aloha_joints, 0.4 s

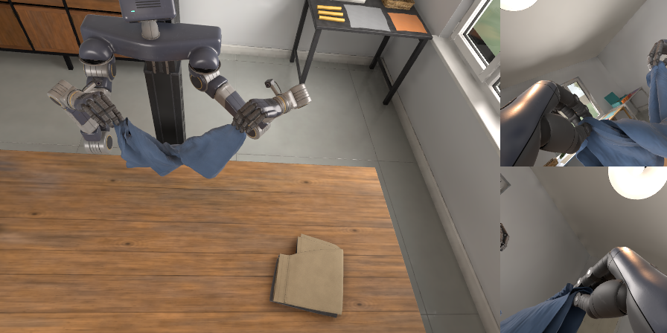R joints -1 58 5 109 60 -72 -13, 494 -25 1300, 53 76 -38, 22 31 93, 0, tips 17 39 125, 21 53 126, 4 49 126, -12 47 122, -28 49 109. L joints 51 77 -3 70 105 -95 -32, 489 339 1301, 47 -67 -58, -33 47 -82, 0, tips 17 -48 121, 22 -61 126, 4 -58 125, -13 -56 122, -28 -58 110. Torso joints 532. Base. Camera 1178 271 2044, -58 11 -81, 2 99 12
[0.889, 1.347, -0.046, 1.226, 1.837, -1.651, -0.562, 0.00, 0.017, -0.048, 0.121, 0.022, -0.061, 0.126, 0.004, -0.058, 0.125, -0.013, -0.056, 0.122, -0.028, -0.058, 0.110, -0.024, 1.016, 0.092, 1.911, 1.043, -1.262, -0.235, 0.00, 0.017, 0.039, 0.125, 0.021, 0.053, 0.126, 0.004, 0.049, 0.126, -0.012, 0.047, 0.122, -0.028, 0.049, 0.109, 0.532, 0.000, 0.000, 0.000]

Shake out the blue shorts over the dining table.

[0.890, 1.350, -0.045, 1.223, 1.838, -1.652, -0.561, 0.68, 0.015, -0.006, 0.124, 0.021, -0.086, 0.125, 0.004, -0.085, 0.126, -0.013, -0.083, 0.122, -0.028, -0.085, 0.110, -0.023, 1.016, 0.093, 1.912, 1.044, -1.262, -0.235, 0.00, 0.022, 0.085, 0.097, 0.018, 0.024, 0.111, 0.005, 0.035, 0.117, -0.012, 0.047, 0.122, -0.028, 0.049, 0.109, 0.533, 0.000, 0.000, 0.000]
